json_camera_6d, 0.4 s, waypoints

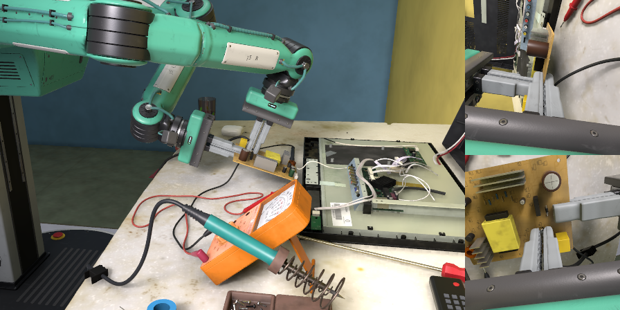R 47 -18 1047, -35 88 33, -93 -35 -8, 4. L 13 -6 1027, 95 32 3, -31 89 35, 1. Camera 413, 0 -94 -35
{"right": {"position": [0.047, -0.018, 1.047], "rotation": [-0.048, 0.337, -0.940, -0.934, -0.348, -0.077], "gripper": 0.004}, "left": {"position": [0.013, -0.006, 1.027], "rotation": [-0.087, 0.337, -0.937, -0.307, 0.886, 0.347], "gripper": 0.001}}

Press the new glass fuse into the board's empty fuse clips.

{"right": {"position": [0.045, -0.014, 1.048], "rotation": [-0.047, 0.336, -0.941, -0.934, -0.348, -0.078], "gripper": 0.000}, "left": {"position": [0.013, -0.006, 1.027], "rotation": [-0.089, 0.339, -0.937, -0.303, 0.887, 0.349], "gripper": 0.000}}
